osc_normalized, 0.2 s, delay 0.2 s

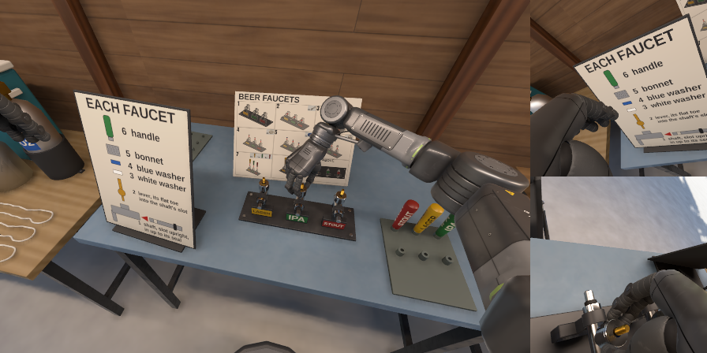R 482 -186 130, 0 0 -100, -47 88 0, 23, tips 15 29 124, 24 66 125, 6 66 125, -10 40 65, -21 39 59. L 343 272 422, 0 0 -100, -100 0 0, 96, tips 15 12 123, 21 -106 124, 4 -106 125, -13 -107 122, -28 -104 102. Base. Head -9 45. Camera 74 -11 618, 69 -12 -72, -16 -99 0

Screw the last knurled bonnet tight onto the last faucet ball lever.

[-0.004, 0.002, -0.002, -0.007, -0.010, -0.594, 0.90, 0.022, 0.146, -0.081, -0.011, -0.075, -0.031, -0.006, -0.072, -0.037, 0.000, -0.001, -0.014, -0.001, 0.002, -0.009, -0.002, -0.004, 0.001, 0.000, 0.000, 0.000, -1.00, 0.000, 0.000, 0.000, 0.000, 0.000, 0.000, 0.000, 0.000, 0.000, 0.000, 0.000, 0.000, 0.000, 0.000, 0.000, 0.000, 0.000, 0.000, 0.000, 0.000]
